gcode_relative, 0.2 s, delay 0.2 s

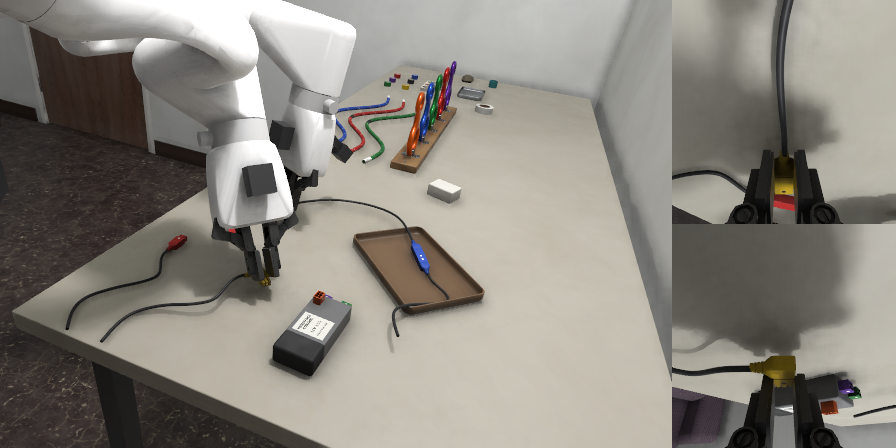R 604 -18 53, 13 -51 -85, 97 25 0, 13. L 672 172 48, -22 -9 -97, 39 -92 0, 13. Camera 527 -534 417, 27 82 -50, 96 -26 10

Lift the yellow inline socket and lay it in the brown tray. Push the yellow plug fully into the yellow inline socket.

T1 G91 G1 X1.7 Y19.7 Z3.7 A4.2 B2.4 C16.9 S0.0
T2 G91 G1 X4.4 Y-9.0 Z7.7 A0.0 B0.1 C3.2 S0.3
